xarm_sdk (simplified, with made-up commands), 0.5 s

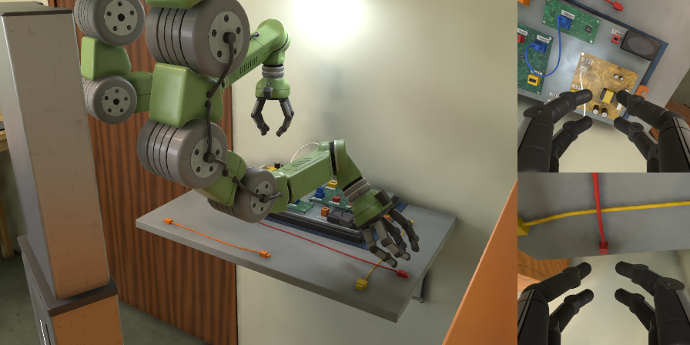R 509 -264 57, 20 -70 -68, 96 27 0, 27, tips 19 -22 147, 18 22 147, -18 21 146, -18 -21 147. L 520 236 203, 0 0 -100, -68 73 0, 26, tips 18 21 147, 18 -21 147, -18 -21 147, -18 21 147. Base. Camera -249 -852 618, 51 77 -38, 83 -55 0
right.set_servo_cartesian([508.9, -264.3, 56.9, -179.7, 47.0, 106.1])
right.set_gripper_position(184)
right.move_thumb(18.6, -21.6, 146.8)
right.move_index(18.4, 21.6, 146.7)
right.move_middle(-18.4, 21.1, 146.5)
right.move_ring(-18.4, -20.9, 146.7)
left.set_servo_cartesian([520.0, 235.7, 202.9, -180.0, 0.1, -137.0])
left.set_gripper_position(178)
left.move_thumb(18.1, 21.2, 146.8)
left.move_index(18.4, -21.1, 146.5)
left.move_middle(-18.4, -21.4, 146.5)
left.move_ring(-18.4, 20.9, 146.6)
base.move(0.0, 0.0, 0.0)

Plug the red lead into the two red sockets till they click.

right.set_servo_cartesian([509.9, -266.0, 31.1, -180.2, 57.7, 107.9])
right.set_gripper_position(182)
right.move_thumb(18.6, -21.5, 146.8)
right.move_index(18.4, 21.8, 146.7)
right.move_middle(-18.4, 20.9, 146.6)
right.move_ring(-18.4, -20.8, 146.8)
left.set_servo_cartesian([520.4, 236.0, 202.7, -180.0, 0.0, -137.0])
left.set_gripper_position(180)
left.move_thumb(18.1, 21.4, 146.8)
left.move_index(18.4, -21.5, 146.6)
left.move_middle(-18.4, -21.2, 146.7)
left.move_ring(-18.4, 21.3, 146.7)
base.move(0.0, -0.1, 0.0)
